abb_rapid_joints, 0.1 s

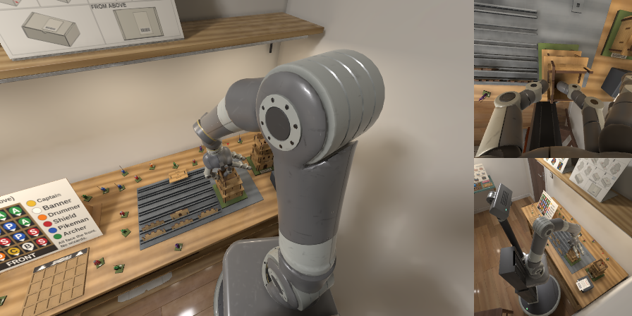R joints -24 13 4 122 -22 54 89, 451 181 1013, 3 -8 -100, 34 -94 8, 15, tips 0 -20 175, 30 123 158, 0 18 178, -30 123 158. Torso joints 781. Base. Camera 17 150 1646, 64 -5 -77, -8 -100 0
MoveAbsJ [-23.8,12.8,4.4,121.6,-22.2,54.1,89.4], vmax, fine, tool0;
g_MoveTo 14.6;
Set_thumb [0.0,-20.3,175.2];
Set_index [30.3,123.4,158.0];
Set_middle [0.0,17.6,177.8];
Set_ring [-30.3,123.3,158.0];
Set_torso [781.2];
Set_base [0.0,0.0,0.0];

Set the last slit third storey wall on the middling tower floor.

MoveAbsJ [-23.8,10.7,4.6,120.5,-22.7,57.8,87.3], vmax, fine, tool0;
g_MoveTo 15.1;
Set_thumb [0.0,-20.3,176.2];
Set_index [30.3,124.6,157.5];
Set_middle [0.0,17.7,177.7];
Set_ring [-30.3,123.9,157.4];
